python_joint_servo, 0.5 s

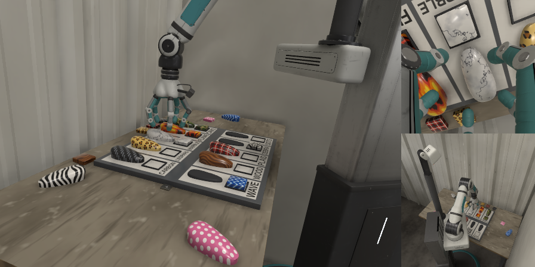R joints -65 54 93 1 33 -5, 291 512 76, -1 0 -100, 35 94 0, 87, tips 0 -51 146, 49 -16 147, 30 41 146, -31 42 147, -49 -15 147. Torso joints 866. Base. Camera -587 659 330, 91 -28 -31, -26 -96 9
arm.servo_j([-1.142, 0.942, 1.628, 0.014, 0.574, -0.087])
arm.gripper.move(0.087)
arm.move_thumb(0.000, -0.051, 0.146)
arm.move_index(0.049, -0.016, 0.147)
arm.move_middle(0.030, 0.041, 0.146)
arm.move_ring(-0.031, 0.042, 0.147)
arm.move_little(-0.049, -0.015, 0.147)
torso.move(0.866)
base.move(0.000, 0.000, 0.000)

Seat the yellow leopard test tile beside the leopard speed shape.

arm.servo_j([-1.033, 1.156, 1.211, 0.006, 0.771, -0.021])
arm.move_index(0.049, -0.017, 0.146)
arm.move_ring(-0.030, 0.042, 0.147)
arm.move_little(-0.048, -0.016, 0.147)
